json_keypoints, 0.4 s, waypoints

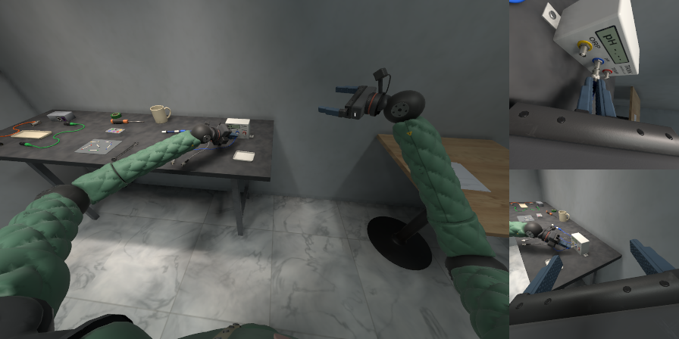R 789 -191 310, 63 77 -14, 76 -56 34, 110. L 935 209 46, 72 -53 -45, 1 -64 77, 7. Camera 146 10 528, 74 8 -67, 11 -99 0
{"right": {"points": [714.0, -283.3, 326.5, 739.8, -154.9, 288.2, 838.4, -227.5, 331.9]}, "left": {"points": [849.1, 272.9, 99.2, 935.5, 200.5, 55.9, 935.3, 217.6, 35.1]}}

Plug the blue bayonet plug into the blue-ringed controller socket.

{"right": {"points": [713.8, -283.2, 326.6, 739.7, -154.8, 288.3, 838.2, -227.5, 332.1]}, "left": {"points": [854.3, 272.0, 99.1, 941.2, 202.6, 53.0, 940.9, 215.3, 37.6]}}
